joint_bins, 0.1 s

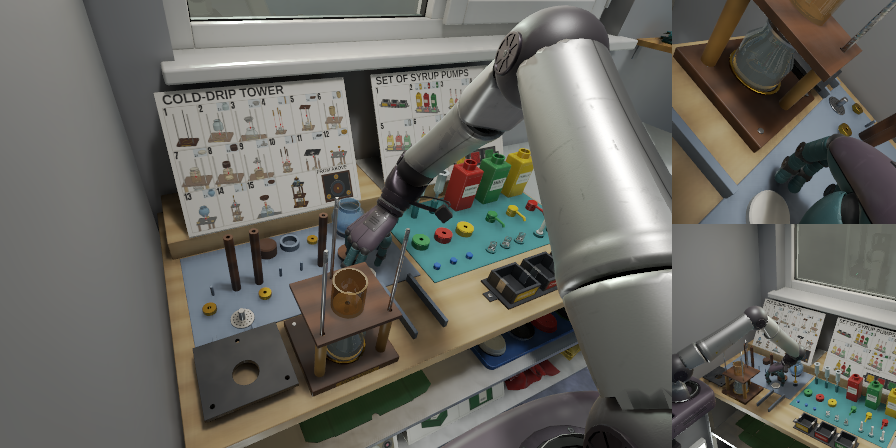R joints 25 68 8 70 25 66 -142, 547 -86 828, 3 2 -100, -27 96 1, 56, tips 15 11 124, 24 82 125, 6 82 126, -10 40 66, -21 39 59. Torso joints 748. Base. Camera 93 226 1383, 69 -36 -63, -41 -91 6

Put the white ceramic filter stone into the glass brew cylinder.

128 129 128 128 128 128 128 149 128 128 128 128 128 128 128 128 128 128 128 128 128 128 128 128 128 128 128
